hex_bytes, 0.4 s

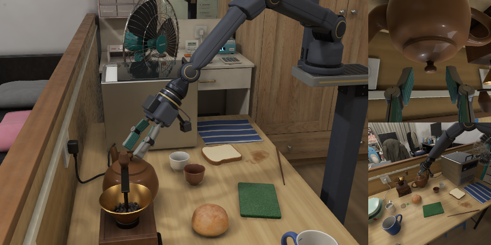R -119 420 831, -58 72 -39, 56 0 -83, 45. Camera 582, 0 39 92, 100 0 0

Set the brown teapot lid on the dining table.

7E18138BA7EC8067EFF17
